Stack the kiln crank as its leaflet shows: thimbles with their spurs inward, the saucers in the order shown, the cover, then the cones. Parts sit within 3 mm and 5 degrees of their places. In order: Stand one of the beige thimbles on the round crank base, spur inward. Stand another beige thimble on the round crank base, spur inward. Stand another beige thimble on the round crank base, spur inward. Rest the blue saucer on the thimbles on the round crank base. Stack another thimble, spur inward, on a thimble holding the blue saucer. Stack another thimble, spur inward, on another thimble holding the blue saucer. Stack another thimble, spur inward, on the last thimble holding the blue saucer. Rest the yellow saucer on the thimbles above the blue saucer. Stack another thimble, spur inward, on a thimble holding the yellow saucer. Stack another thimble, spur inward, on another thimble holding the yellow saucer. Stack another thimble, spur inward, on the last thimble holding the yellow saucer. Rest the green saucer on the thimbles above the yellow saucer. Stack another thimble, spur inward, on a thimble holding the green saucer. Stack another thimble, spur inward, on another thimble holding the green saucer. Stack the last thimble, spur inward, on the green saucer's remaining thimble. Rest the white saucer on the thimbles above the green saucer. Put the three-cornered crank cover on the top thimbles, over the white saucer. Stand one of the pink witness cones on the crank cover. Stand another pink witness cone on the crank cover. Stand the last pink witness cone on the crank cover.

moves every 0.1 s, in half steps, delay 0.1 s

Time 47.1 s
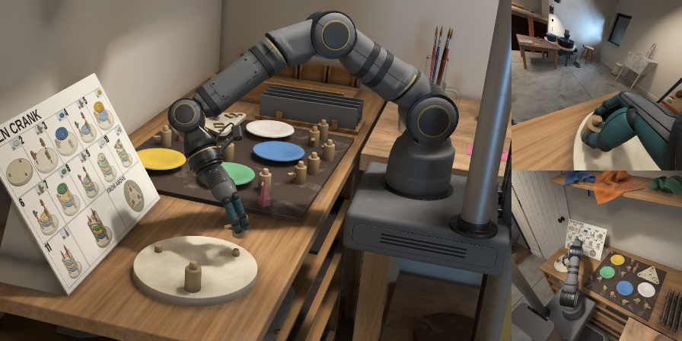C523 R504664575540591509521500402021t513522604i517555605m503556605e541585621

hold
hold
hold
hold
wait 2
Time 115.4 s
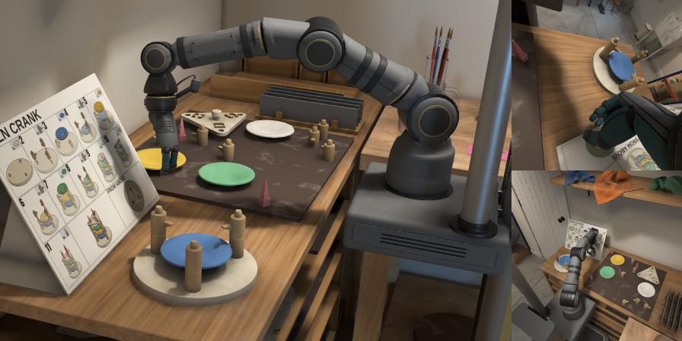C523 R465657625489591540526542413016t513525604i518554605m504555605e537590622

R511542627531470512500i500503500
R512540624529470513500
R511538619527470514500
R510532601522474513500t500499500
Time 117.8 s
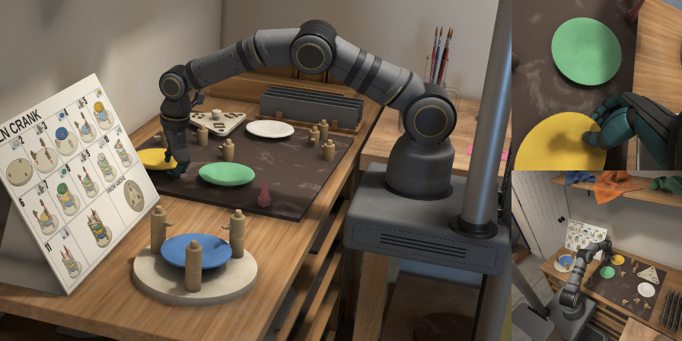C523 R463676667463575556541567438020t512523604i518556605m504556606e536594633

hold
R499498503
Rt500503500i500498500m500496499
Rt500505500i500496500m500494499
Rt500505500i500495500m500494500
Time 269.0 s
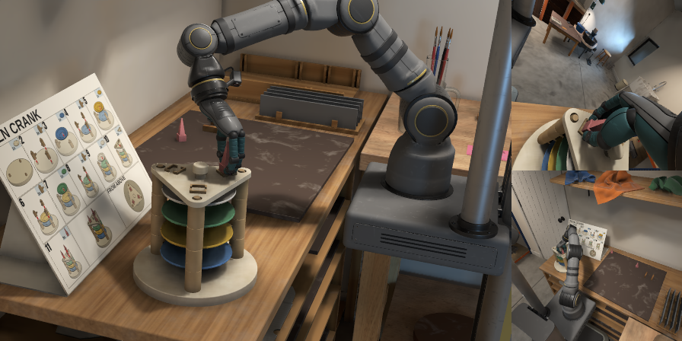C523 R497633569501600500551499414016t513523604i518552605m503552605e550574624

Rt500499500i501502500m500502500
Rt500498500i500502500m500503500
Rt500497500i500503500m500505500
Ri500503500m500505500
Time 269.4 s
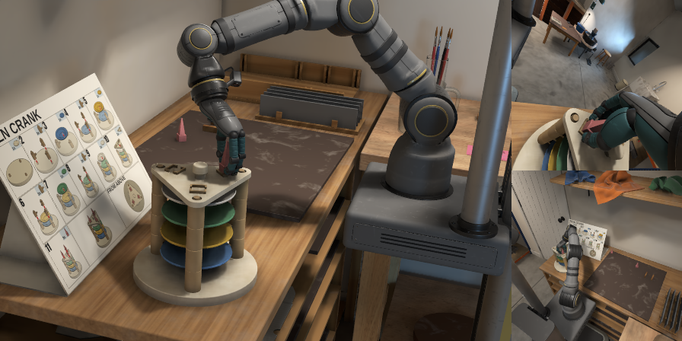C523 R497633569501600500551499414020t513521604i518554605m503553605e550574624

Rt500499500i500504500m500505500
Rt500501500m500502500
Rt500501500
R499472503t500498500i500504500m501503500
R499436503t500497500
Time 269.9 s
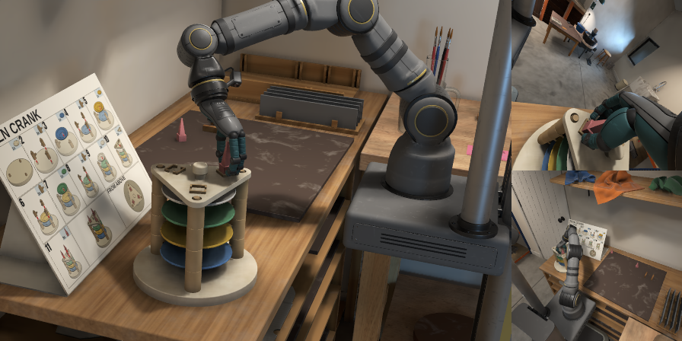C523 R497633569501600500551499414026t513520604i518558605m503559605e550574624

R495408508500506500500
R486402515500514500500
R470420535499530498500
R456444555499544498500
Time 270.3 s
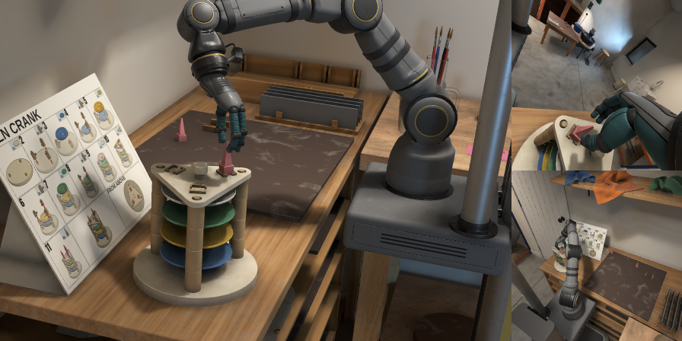C523 R496618570501600500546500411032t513517604i518562605m504561605e552572624

R455474576499558498500
R461500594500564500500
R471520606498568501500
R478530614498568501500
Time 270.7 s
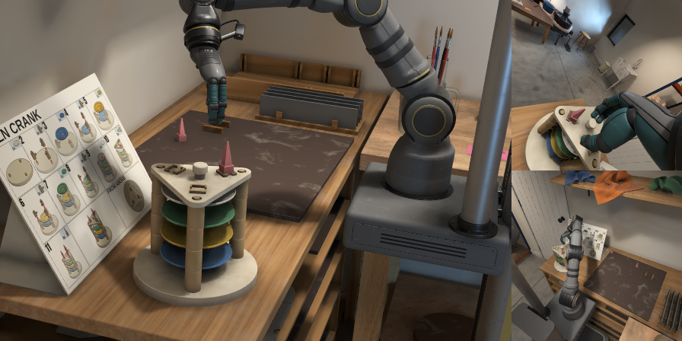C523 R489614581502600499518499402032t513517604i518562605m504562605e556569628

R482534616498568501500
R482536616500568500500
R480536615500568500500
R480536615500570500500
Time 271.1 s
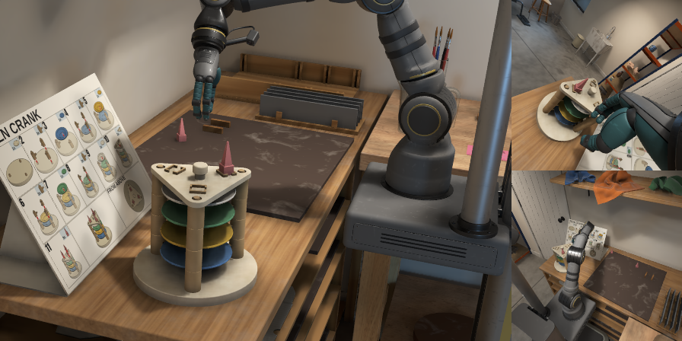C523 R485620601500600498476498403032t513517604i518562605m504562605e565564632

R482536616501570502500
R482538616501568502500
R482538616501568502500
R479536616501568502500
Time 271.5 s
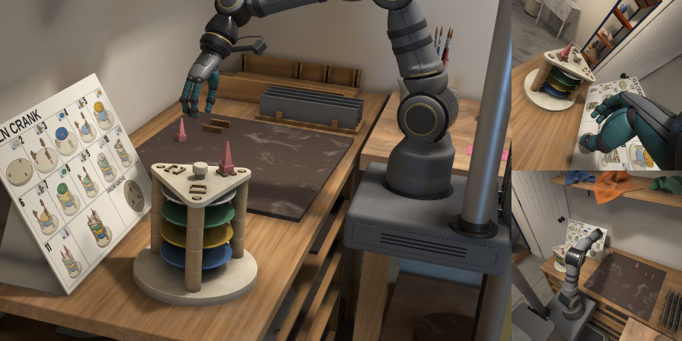C523 R481627622499600498438498422032t513517604i518562605m504562605e571561634

R480536615501568502500
R480536615500568500500
R480538615500568500500
R480538615501570502500
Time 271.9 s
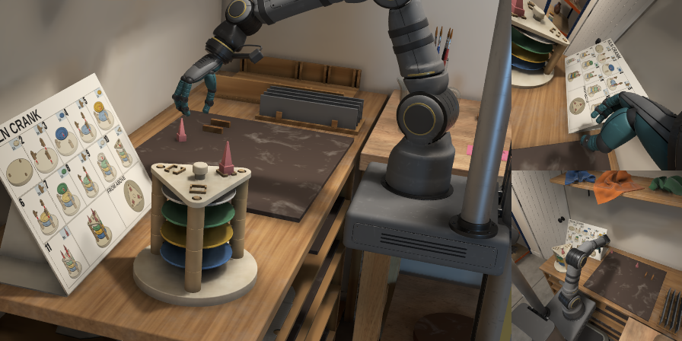C523 R478633642498600498411497454032t513517604i518562605m504562605e571562636

R480538615501570502500
R480536615501568502500
R479536613501568502500
R479536613503568501500
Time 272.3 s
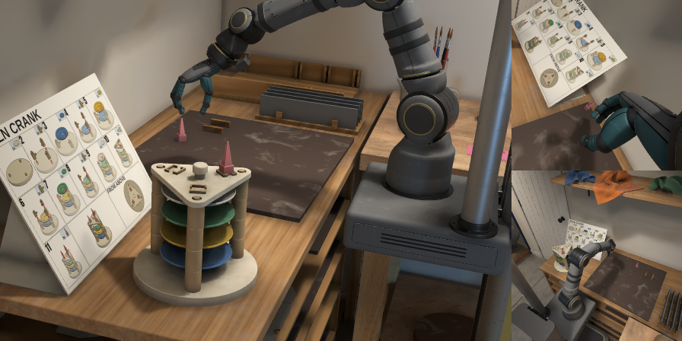C523 R475640663497600499400497495032t513517604i518562605m504562605e568564639

R479538613503570501500
R479538613503568501500
R478538611503568501500
R478536614503568501500
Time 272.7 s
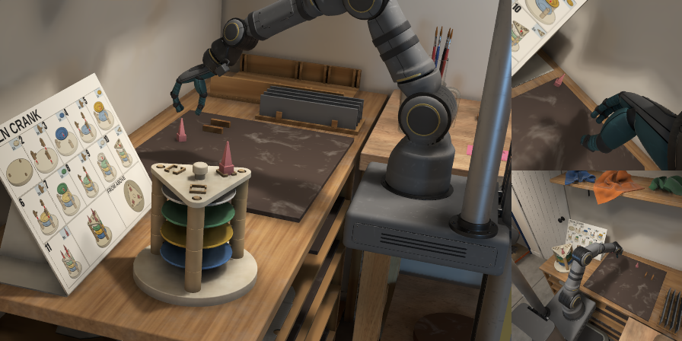C523 R471647683497600500407497537032t513517604i518562605m504562605e559568639

R477536612503570501500
R477536612504570502500
R477536609505568501500
R479534604504564500500
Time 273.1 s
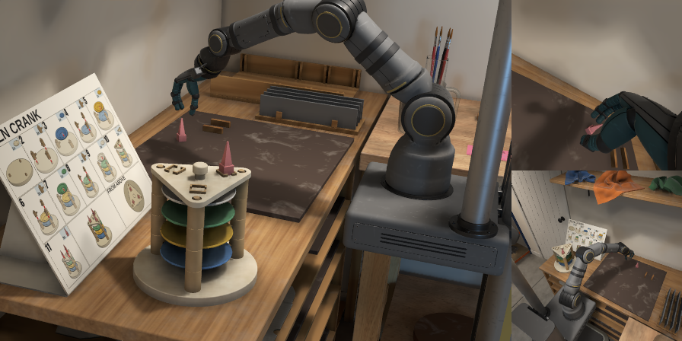C523 R468653704497600502431497572032t513517604i518562605m504562605e545581638

R481530581503550501500
R488522557503536501500
R493512530503520501500
R497506514
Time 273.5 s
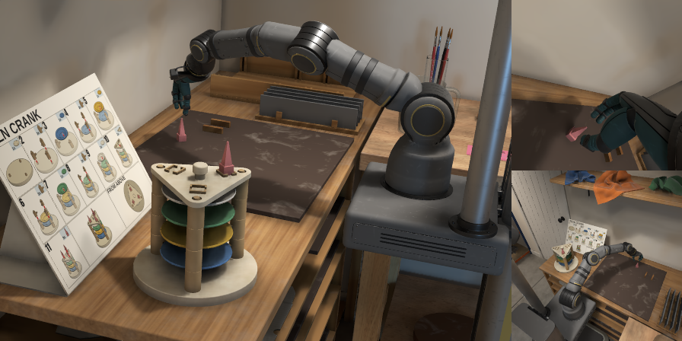C523 R465659719498600504458495591032t513517604i518562605m504562605e536598643

hold
hold
R500498500500500500500
hold
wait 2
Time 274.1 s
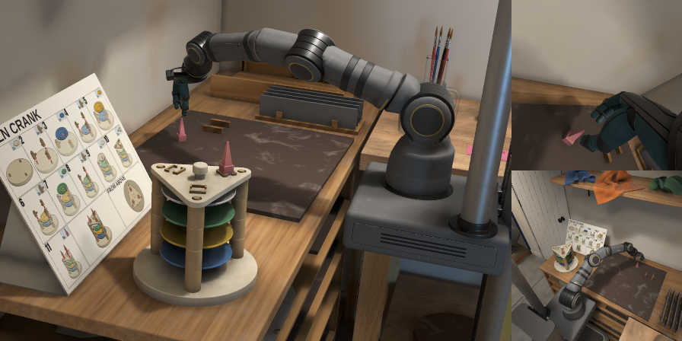C523 R464659721498600505462495592032t513517604i518562605m504562605e535601644

R500526500498496501500
R500554500498492501500
R501580502
R501584502
R501568502
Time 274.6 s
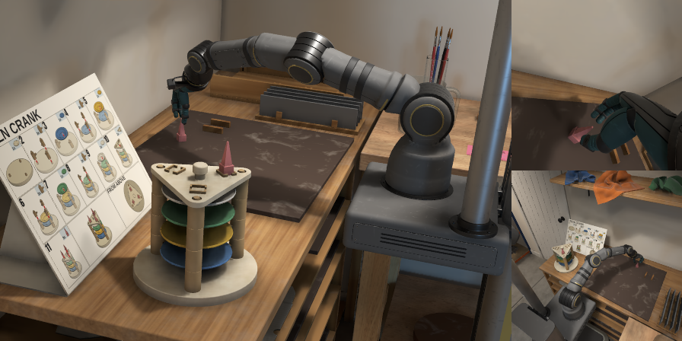C523 R464667721498600504459495591032t513517604i518562605m504562605e535604645

R501544502
R501522502
hold
hold
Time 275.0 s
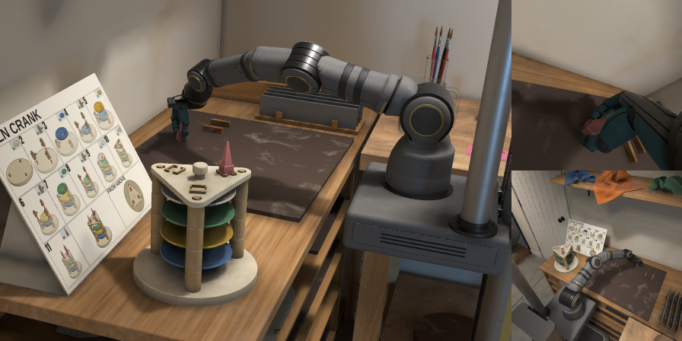C523 R464676721498600504459495591032t513517604i518562605m504562605e534609646

Rt500504500i500497500m500498500
Rt500509500i500491500m500492500
Rt500511500i500488500m500489500
Rt500503499i499498499m499500500
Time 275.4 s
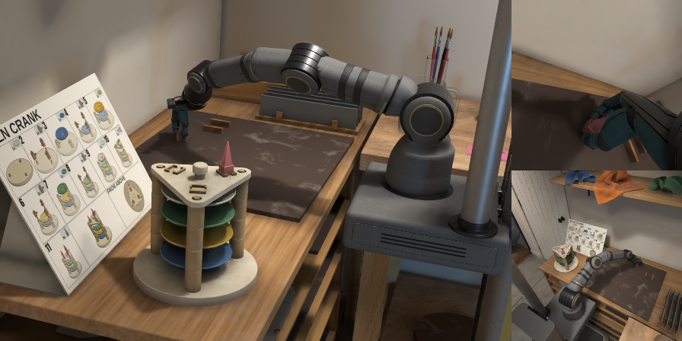C523 R464677721498600504459495591022t513522605i518557606m504557605e534609646

Rt501507498i499496498m500499499
Rt501511497i499494498m500499499
Rt501511497i500493498m500497499
Ri500493498m500497499
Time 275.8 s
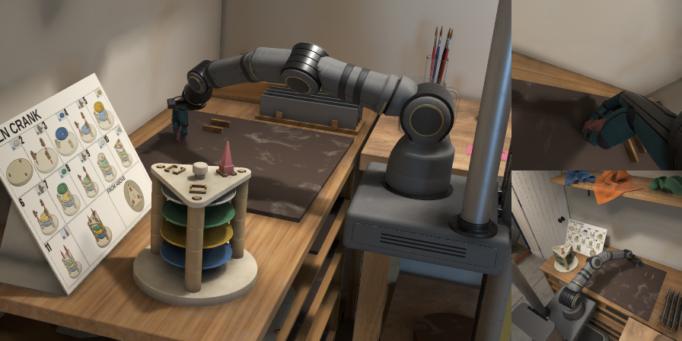C523 R464677721498600504459495591016t513526604i518554605m504556605e534609646

Rt501510497i500492498m500496499
hold
hold
R500474500
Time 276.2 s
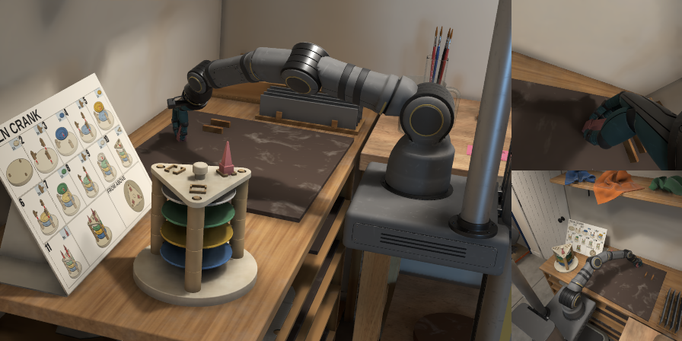C523 R464677721498600504459495591016t513526604i518554605m503555605e534609646

R500448500
R501416497501498502500
R502402487502494499500
R504404460500482500500e517424462
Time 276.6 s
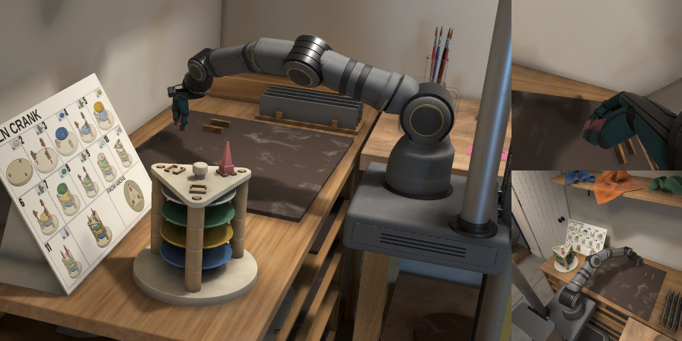C523 R464667721497600505458495591016t513526604i518554605m503555605e535605645

R507420430500470500500e525410445
R511440402500458500500e539398441
R512456381500452500500e555396448
R513464371499446498500
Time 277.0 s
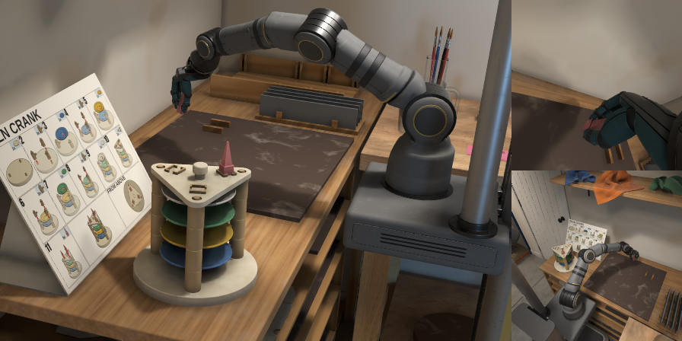C523 R466653706496600505439494579016t513526604i518554605m503555605e542585635

R513466366499444498500
R513466366499444498500
R514466368499444498500
R512466369499444498500
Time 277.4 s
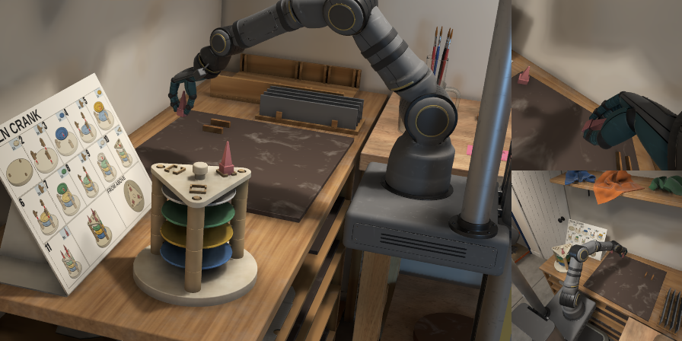C523 R468648685495600504418494557016t513526604i518554605m503555605e551573631

R512464369499444498500
R512464369499444498500
R512464369499446498500
R512466369497446499500
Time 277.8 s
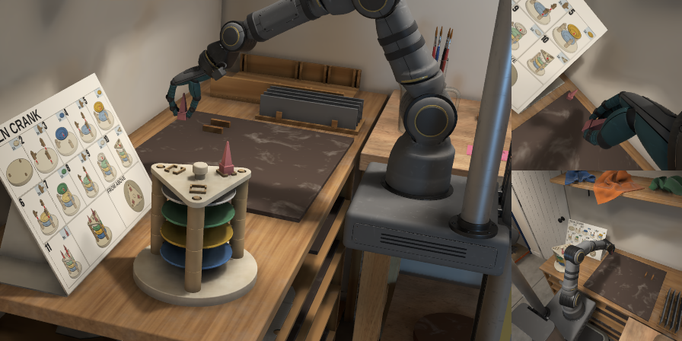C523 R470641658495600502403495523016t513526604i518554605m503555605e566563629

R512466369497444499500
R510466370497444499500
R510464370499444498500
R509464368499444498500
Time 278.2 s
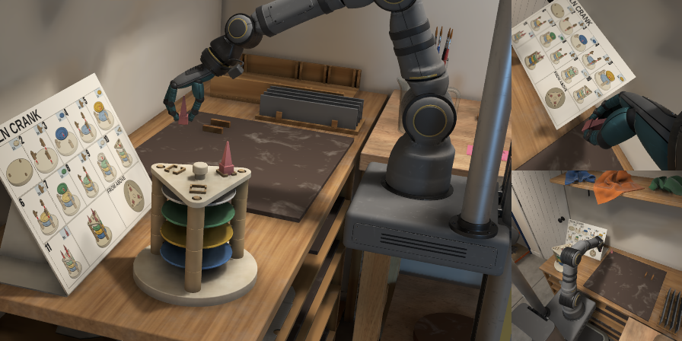C523 R472636638495600500400495493016t513526604i518554605m503555605e571561629

R511466367500444500500
R512466369498444501500
R512466369497444499500
R510464370497446499500
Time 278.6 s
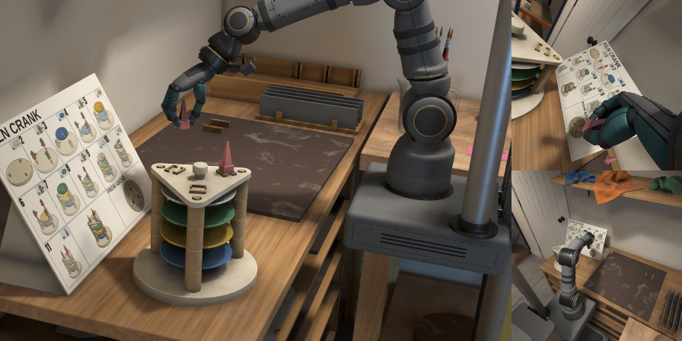C523 R474630614495600499409495460016t513526604i518554605m503555605e574560627

R510466370499446498500
R508472371499446498500
R507480372499446498500
R500498376498448501500
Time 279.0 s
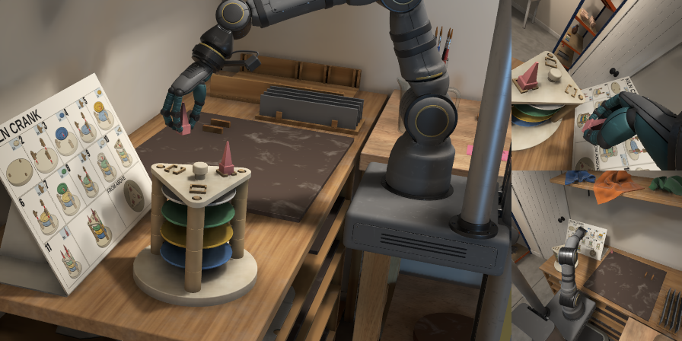C523 R476624588497600497430496429016t513526604i518554605m503555605e569561624

R494514386498452501500
R491524412498464501500
R493526441500476500500
R497522472500488500500
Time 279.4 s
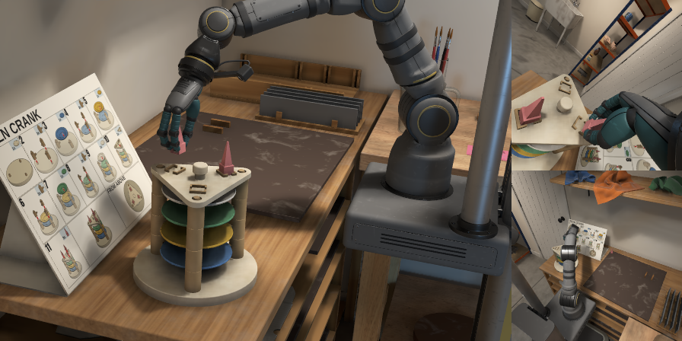C523 R475626571497600496448495415016t513526604i518554605m503555605e562565622

R499518491
R500514500t500510497m500496498
R499510503498500501500
hold
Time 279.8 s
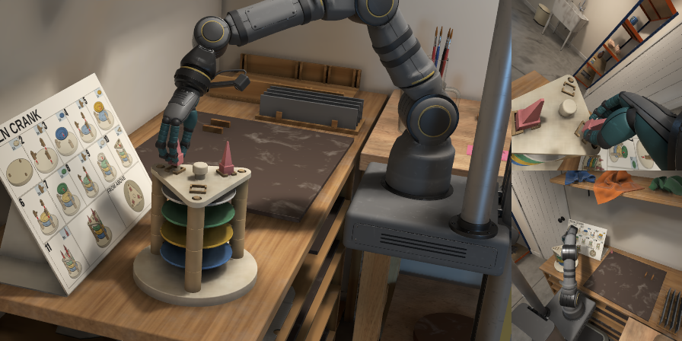C523 R475630569498600496451496413016t513526604i518554605m503555605e558567621

hold
hold
R501498502
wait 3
R499500503502504499500
R498502501501510497500
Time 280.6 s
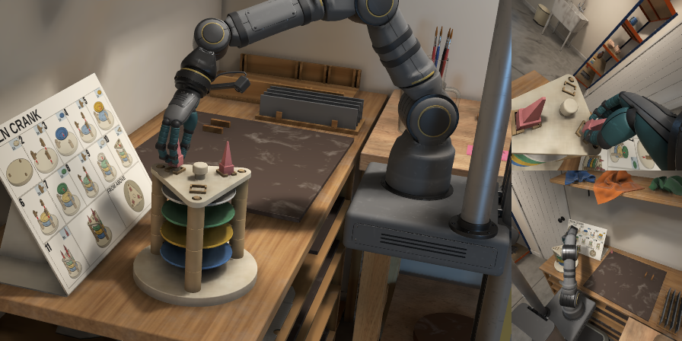C523 R475630569497600496451495413016t512526604i518554605m503555604e558567621

R500504500
R500506500
R501508502
R501510502
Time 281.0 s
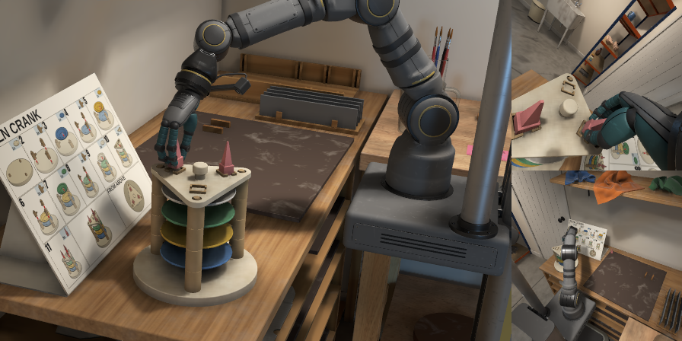C523 R475631569498600496447496415016t512526604i518554605m503555604e559567620

R501510502
R499508503
hold
hold
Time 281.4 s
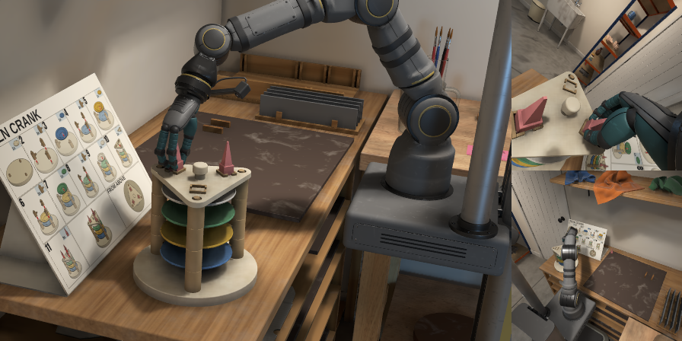C523 R475633569498600496447496415016t512526604i518554605m503555604e558568620

R501500502
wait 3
Rt500505499i500497499m500498499
Rt501500500i500499500m500499500
Rt500499500i500501500m500501500
Rt500499500i500502500m500502500
Rt500498500i500503500m500503500
hold
Rm500501500
